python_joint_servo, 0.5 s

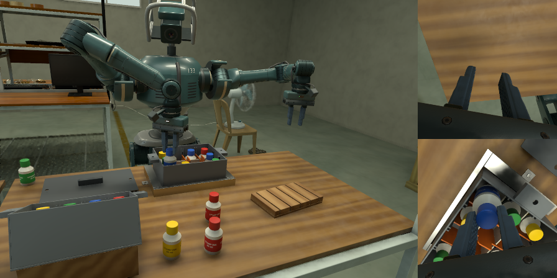R joints 123 25 -125 116 -69 62 -63, 378 -92 149, 0 0 -100, -65 -76 0, 27. L joints 131 78 -120 107 -79 98 7, 388 413 225, -1 0 -100, -35 -94 0, 33. Torso joints 409. Base. Camera 1243 -317 492, -87 37 -32, 37 93 6
right.servo_j([2.154, 0.440, -2.177, 2.032, -1.203, 1.080, -1.098])
right.gripper.move(0.027)
left.servo_j([2.288, 1.370, -2.094, 1.862, -1.386, 1.715, 0.115])
left.gripper.move(0.033)
torso.move(0.409)
base.move(0.000, 0.000, 0.000)

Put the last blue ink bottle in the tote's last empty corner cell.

right.servo_j([2.050, 0.395, -2.252, 2.024, -1.335, 0.974, -1.032])
right.gripper.move(0.021)
left.servo_j([2.289, 1.369, -2.093, 1.862, -1.385, 1.716, 0.115])
